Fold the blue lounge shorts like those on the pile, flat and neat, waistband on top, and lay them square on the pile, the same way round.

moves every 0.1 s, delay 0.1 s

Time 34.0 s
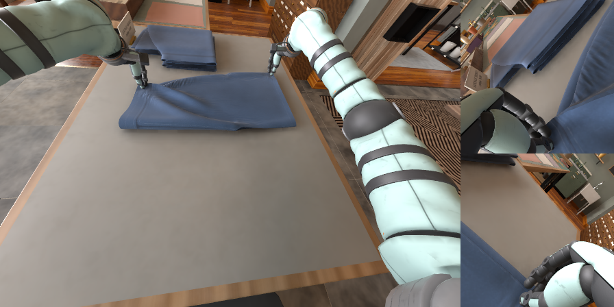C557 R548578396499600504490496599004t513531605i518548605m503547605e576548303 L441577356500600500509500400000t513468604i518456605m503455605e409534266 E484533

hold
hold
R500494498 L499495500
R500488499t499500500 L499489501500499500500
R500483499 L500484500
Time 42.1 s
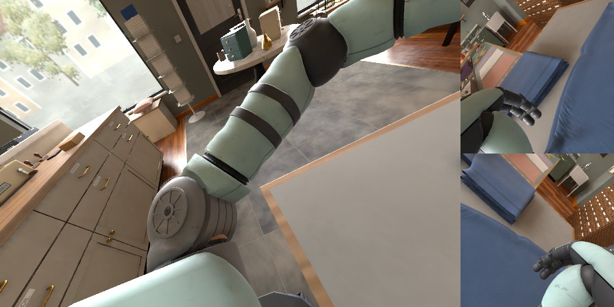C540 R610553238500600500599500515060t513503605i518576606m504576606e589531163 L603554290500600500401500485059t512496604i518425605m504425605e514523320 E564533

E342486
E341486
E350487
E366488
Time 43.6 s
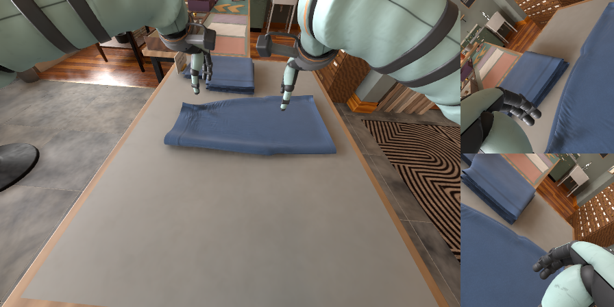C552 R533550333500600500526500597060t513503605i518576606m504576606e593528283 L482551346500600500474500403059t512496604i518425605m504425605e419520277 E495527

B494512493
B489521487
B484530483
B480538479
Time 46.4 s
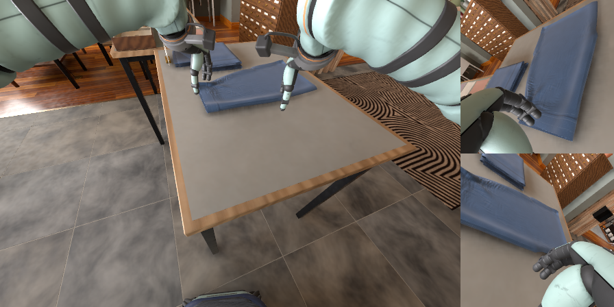C552 R533551333500600500526501597060t513503605i518576606m504576606e591528282 L482551346500600500474500403059t512496604i518425605m504425605e417521279 E495527

B509562459
B509565457
B510567456
B510569455
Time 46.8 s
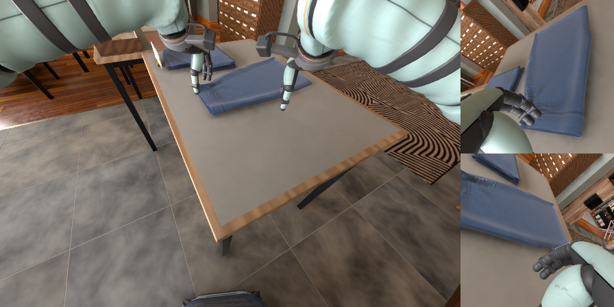C552 R533551333500600500526500597060t513503605i518576606m504576606e593528283 L482551346500600500474500403059t512496604i518425605m504425605e419521278 E495527

B511570454
B511569454
B510567456
B509565457
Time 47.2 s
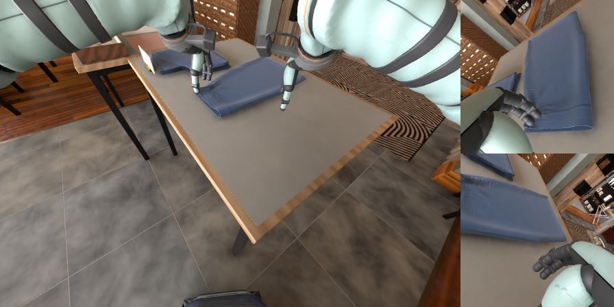C552 R533550333500600500526500597060t513503605i518576606m504576606e594529283 L482551346500600500474500403059t512496604i518425605m504425605e419521278 E495527

B509561459
B508557462
B508553465
B507548469
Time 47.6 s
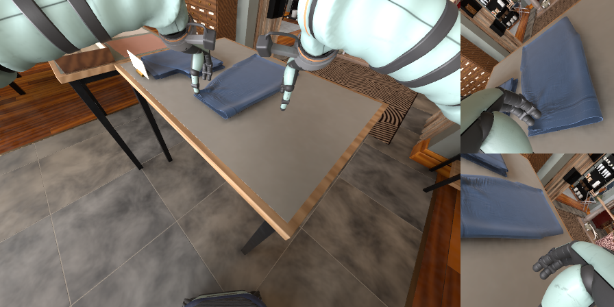C552 R533550333500600500526500597060t513503605i518576606m504576606e594528283 L482551346500600500474500403059t512496604i518425605m504425605e420521278 E495527

B506541473
B504535477
B503528481
B503520487
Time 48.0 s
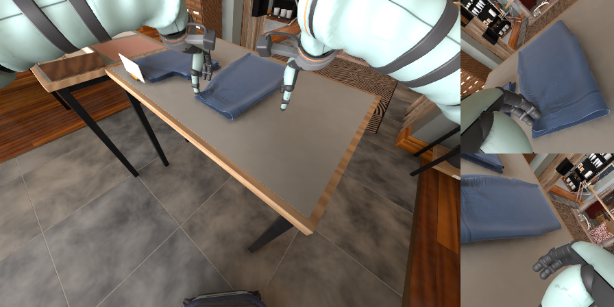C552 R533550333500600500526500597060t513503605i518576606m504576606e594528283 L482551346500600500474500403059t512496604i518425605m504425605e420520277 E495527

B502512492
B501505496
B503504497
B509508494
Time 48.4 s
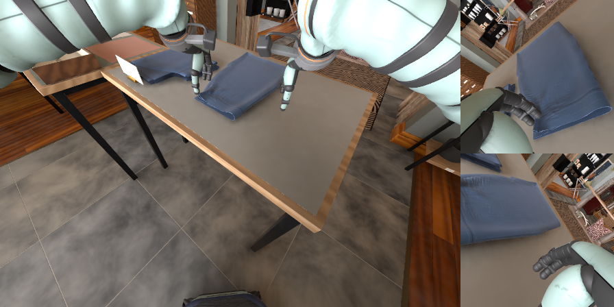C552 R533550333500600499526501597060t513503605i518576606m504576606e594528283 L482551346500600500474500403059t512496604i518425605m504425605e420520277 E495527

B517514488
B524519483
B530524479
B536529475
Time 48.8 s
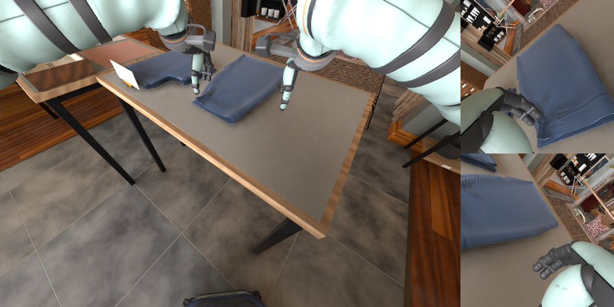C552 R533551333500600500526500597060t513503605i518576606m504576606e593529284 L482551347500600500474500403059t512496604i518425605m504425605e419521278 E495527

B541533472
B545536469
B548539466
B551541464
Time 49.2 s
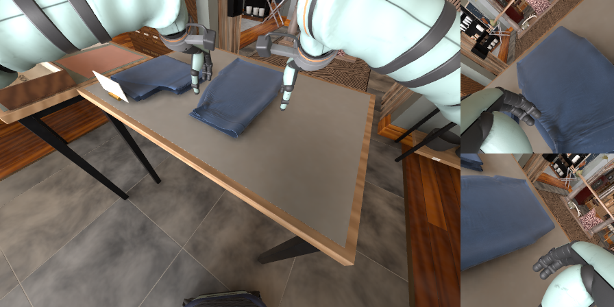C552 R533551333500600500526500597060t513503605i518576606m504576606e593529284 L482551347500600500474500403059t512496604i518425605m504425605e419521278 E495527

B553542464
B553542463
B553542463
B552541464
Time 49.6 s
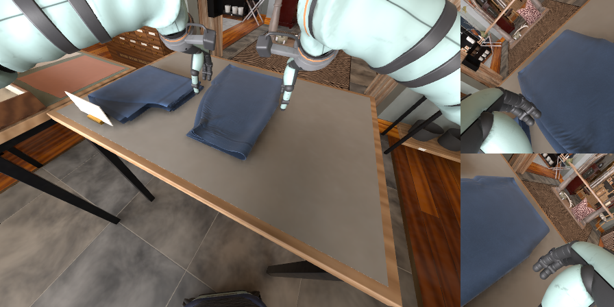C552 R533551333500600499526501597060t513503605i518576606m504576606e594528283 L482551346500600500474500403059t512496604i518425605m504425605e419521277 E495527

B550539466
B546537469
B542534471
B537530474
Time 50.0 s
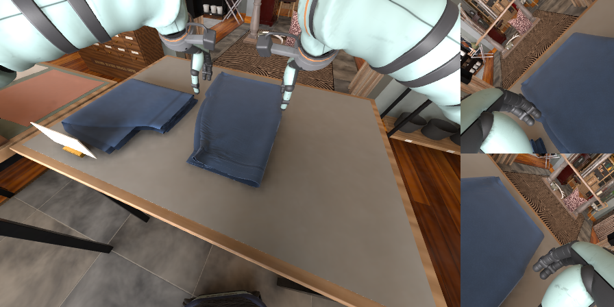C552 R533551333500600499526501597060t513503605i518576606m504576606e594528283 L482551346500600500474500403059t512496604i518425605m504425605e419520277 E495527

B531525478
B525520482
B518515487
B512510492
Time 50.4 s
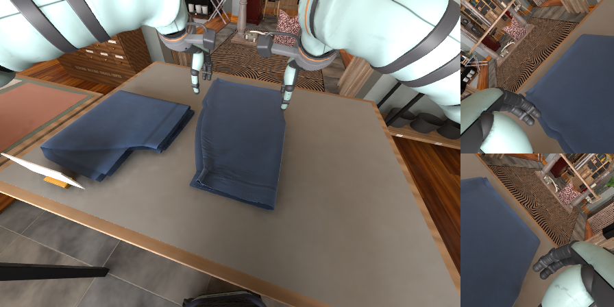C552 R533550332500600499526501597060t513503605i518576606m504576606e594528282 L482551346500600500474500403059t512496604i518425605m504425605e419520277 E495527

B505505496
R501498498
hold
hold
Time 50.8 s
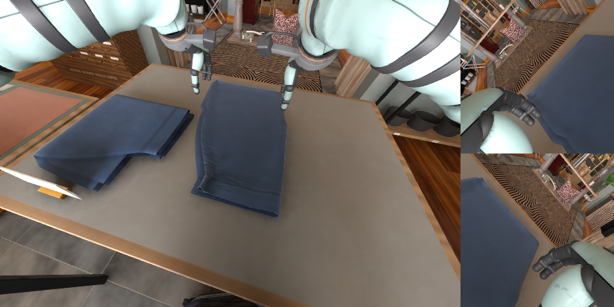C552 R533550332500600500526500597060t513503605i518576606m504576606e594528282 L482551346500600500474500403059t512496604i518425605m504425605e419520277 E495527

hold
hold
hold
hold
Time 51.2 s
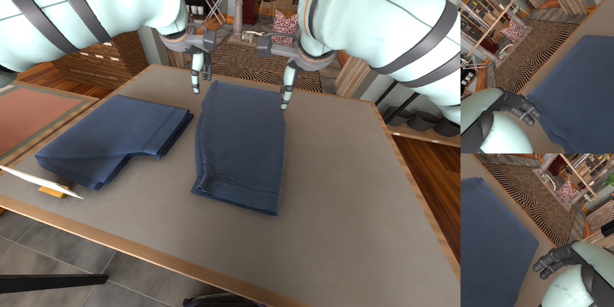C552 R533551333500600499526501597060t513503605i518576606m504576606e593528283 L482551346500600500474500403059t512496604i518425605m504425605e419520277 E495527

R501502501 L501502501
R502506504 L502506504
R503509506 L503509507501501500500
R503510506501501500500 L504511508
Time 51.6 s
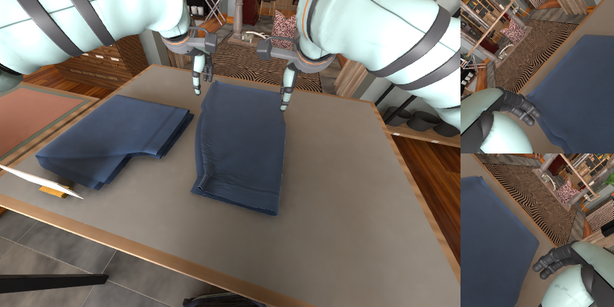C552 R534553334500600499526501597060t513503605i518576606m504576606e594531283 L483553348500600500474500403059t512496604i518425605m504425605e420522278 E495527

R504513506 L505512507
R504514506501500500500 L504513507501500499500
R503515506501500499500 L504516506
R503516506 L503516506501501500500
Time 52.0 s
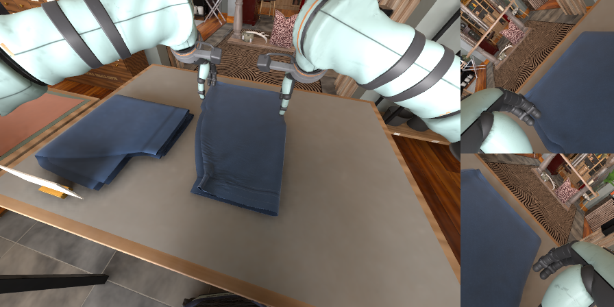C552 R535558337500600500527500596060t513503605i518576606m504576606e595535283 L485558351500600501473501404059t512496604i518425605m504425605e422525280 E495527

R503517505501500500500 L502517505
R502518504 L502518504501500500500
R501517503501500500500 L502517503
R501516502 L502516502
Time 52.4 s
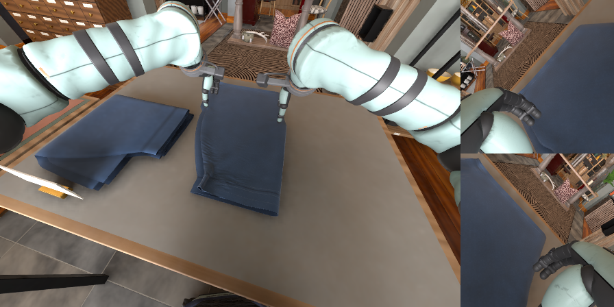C552 R537567340500600501527499596060t513503605i518576606m504576606e595540283 L486567354500600502473502404059t512496604i518425605m504425605e424530281 E495527

R501516501 L501516501501500499500
R501515500 L500515501
R500512500 L500512500
R500509500 L500510499
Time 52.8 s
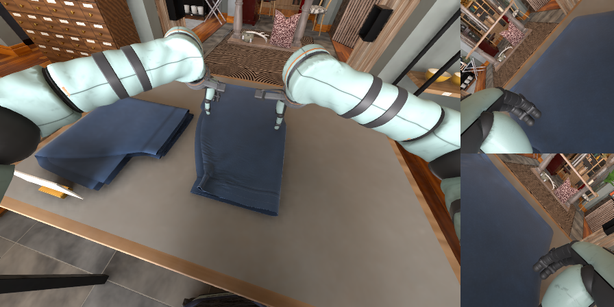C552 R537575341500600502527498596060t513503605i518576606m504576606e596545283 L487574356501600503473503404059t512496604i518425605m504425605e425535282 E495527

R500504499501500500500
hold
hold
hold
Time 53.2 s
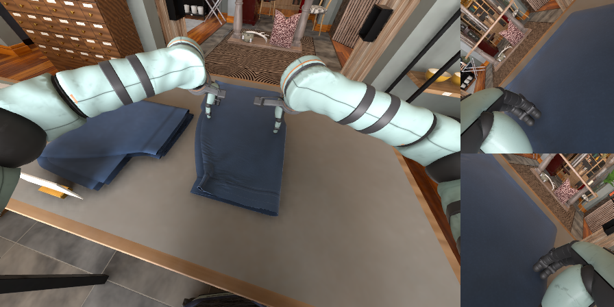C552 R537578342500600503527497596060t513503605i518576606m504576606e597547283 L487577356501600503473503404059t512496604i518425605m504425605e425536282 E495527

L500499499
R500499499 L500500499
R500500499 L499501498
R499500499 L499502498
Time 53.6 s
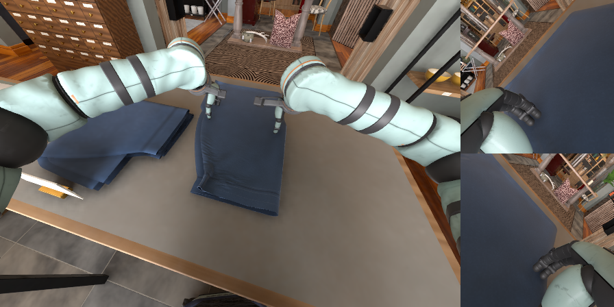C552 R538578342500600503527497596060t513503605i518576606m504576606e597547282 L487578356501600503473503404059t512496604i518425605m504425605e425537282 E495527

R499500499 L500501499
L500500499
R500499499 L499500498
R500499498 L499500498
